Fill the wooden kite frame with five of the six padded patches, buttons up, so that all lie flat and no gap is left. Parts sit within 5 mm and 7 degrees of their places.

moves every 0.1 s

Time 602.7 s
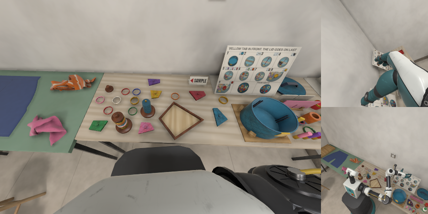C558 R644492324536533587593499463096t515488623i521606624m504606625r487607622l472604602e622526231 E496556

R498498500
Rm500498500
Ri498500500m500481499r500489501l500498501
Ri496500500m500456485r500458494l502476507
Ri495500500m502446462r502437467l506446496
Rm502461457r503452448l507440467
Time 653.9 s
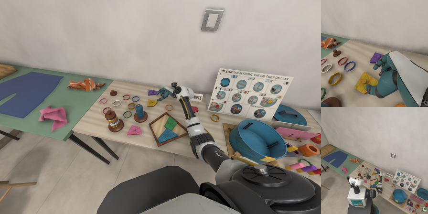C549 R498641391421561489486500599028t515517624i515577625m506543574r490540566l479539560e548620291 E482547

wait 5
R500498498
hold
hold
hold
R489506498500500496500t500506500i500495500
R478514496501500493500
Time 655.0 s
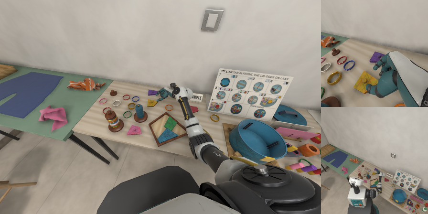C549 R496643390423563489486500599024t515520624i515574625m506543574r490540566l479539560e546621291 E482547

R474517495501500492500t500505500i500495500
R479514496501500493500t500504500i500496500
R485511497501500495500t500504500i500496500
R489510498501500496500t500504500i500496500
R493507498t500504500i500496500
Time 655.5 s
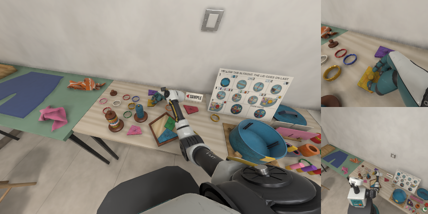C549 R488650389430570490486500599014t515526624i515568625m506543574r490540566l479539560e536622290 E482547

R495503499t500504500i500496500
R498501499t500504500i500495500
Rt500504500i500495500
Rt499504500i500495500
Rt499505500i500495500
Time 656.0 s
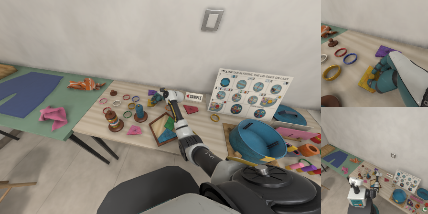C549 R487651389430571490486500599006t516532625i516562626m506543574r490540566l479539560e535622290 E482547

Rt499505500i500495500
Rt499501499i500498499
Rt499504498i500496498m500500499r500500499l500500499
Rm500500497r500500497l500500498
R499499498t499505499l500500497
R499495498t499505499m500500497r500500497
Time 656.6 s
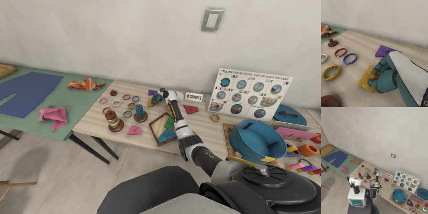C549 R487651389430571490486500599004t516533624i516560625m506543571r490540563l478539557e535622290 E482547

R499489498
R502480496500501500500i501495499l500501499
R506471490500503500500
R514469481500505503500
R523472470500508507500
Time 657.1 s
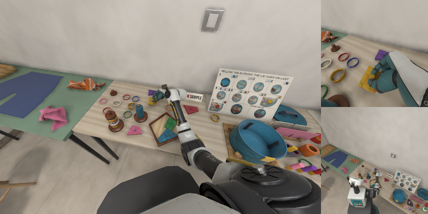C549 R491640384428569494492500600004t515533624i516560625m506544570r490540562l478540556e538624286 E482547

R530480462499510510500
R532486457500511511500
R533492455500511510500
R532495454500511506500t501505499i500496499m500500499r500501500
R533497454500512502500
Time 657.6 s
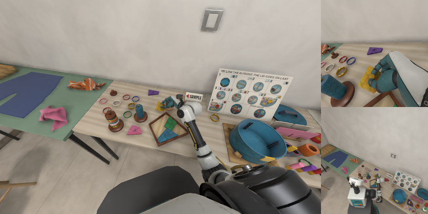C549 R507635364419558510512500599004t515533624i516560625m506544569r490541562l478540556e558633262 E482547

R533498454500512501500
R532499453500512499500
R531499454499511497500
R531500455498511493500
R529503457497511490500
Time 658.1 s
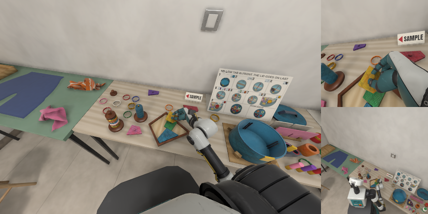C549 R524635341427564525532500595004t516533624i515560626m506544569r490541562l478540556e578628235 E482547

R526508461496510490500
R522515468497509493500
R516519478498507495500
R508520488
R501515497
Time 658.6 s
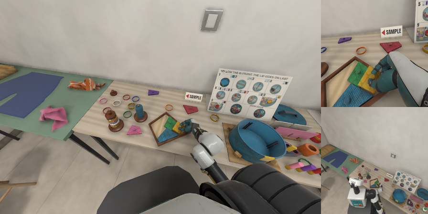C549 R532643329436571530543500590004t516533624i515560626m506544569r490541562l478540556e581622219 E482547

R499508500
hold
hold
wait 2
R498499501
R498500502
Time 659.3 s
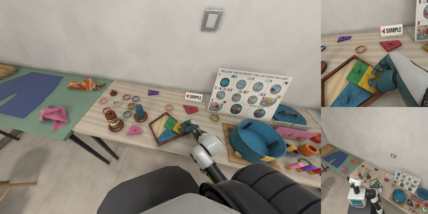C549 R532645330436571530543500590004t516533624i515560626m506544569r490541562l478540556e580622218 E482547

R498500501
hold
hold
R498500500500501501500
R498501500500502502500
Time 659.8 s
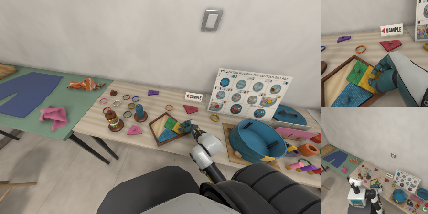C549 R532645330436570531544501590004t516533624i515560626m506544569r490541562l478540556e579623217 E482547

R498503501
R498504501
R499506500
R499506500
R499506500
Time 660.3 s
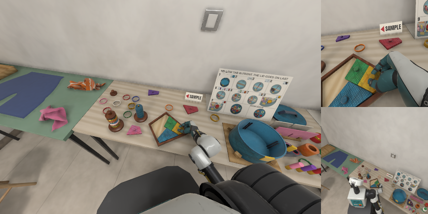C549 R532648330436570531544501590004t516533624i515560626m506544569r490541562l478540556e577623216 E482547

R498505500
R499503500
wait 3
Rt500502500i500498500
Rt499500500i500501500
Rt500498500i500502500
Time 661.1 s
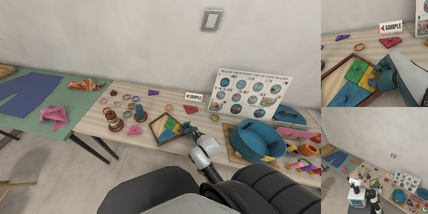C549 R532649330436570531544501590005t516532625i516561626m506544569r490541562l478540556e577624216 E482547

Rt500496500i499504500
Rt500491500i500509500m500500501r500500501l500500501
Rt499491500i499510500m500500502r500500502l500500502
Rt499493499i499510499m500499503r500499503
Rm500500502r500499503
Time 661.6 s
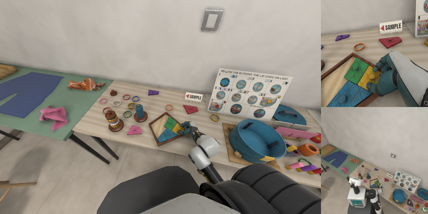C549 R532649330436570531544501590020t515522624i515571625m506543572r490541564l478540558e577624216 E482547

Rt499499500m500500502l501500501
Rt500505500i500499500l501499501
Rt500506500i501497501m500500499r500500498l501499500
Rl500500498
Ri500497500m500500498r500500497
Ri500497500m500500498r499501498
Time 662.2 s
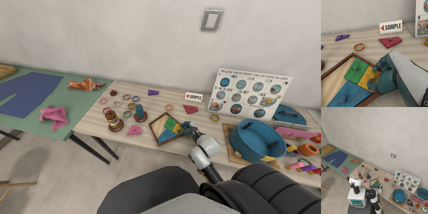C549 R532649330436570531544501590014t516527624i516570625m507543571r491540564l479540557e577624216 E482547

Rl500500499
R498498501
R498493501t500497500i500502500m500500501r500500501l501500500
R499486502t499493500i499506500m500500502r500500502l500500502
R503478506501502502500t499490500i499508500m500500504
R508474511503504504500t500492500r500500502l500500502
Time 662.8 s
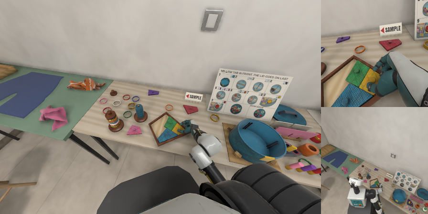C549 R533644331435569532545501589022t515521624i515574625m507543572r490541564l478540558e580622218 E482547

R513479518505507507500i500503500r500500502
R516488522506511509500
R517495525504515507500l501499501
R515497524502518503500
R513498523501519501500
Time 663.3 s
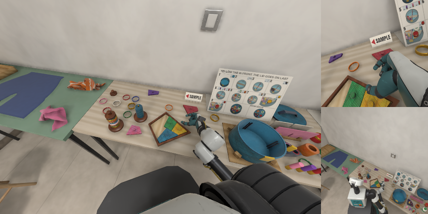C549 R541638342437559550562501578028t515517624i515577625m507543574r490541566l479539560e586621225 E482547

R511499520501520500500
R510500518500520499500
R509500516500520499500
R508499515500519500500
R507499514500519500500
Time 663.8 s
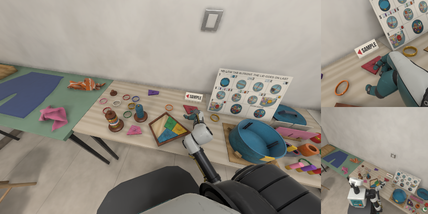C549 R548638351457559569585500553028t515517624i515577625m507543574r490541566l479539560e567632230 E482547

R507499514500520500500
R506499514500520500500
R505499513499519499500
R505499512499519499500
R505498511498519499500
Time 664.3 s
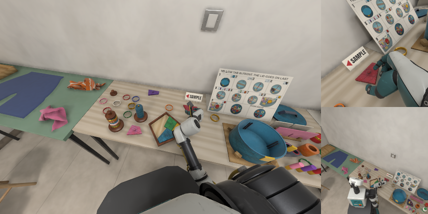C549 R553639358483560578598500522028t515517624i515577625m507543574r490541566l479539560e549636241 E482547

R505498511498519500500
R504498512498520500500
R503499511499519500500
R503499510500517500500
R503500508500515500500
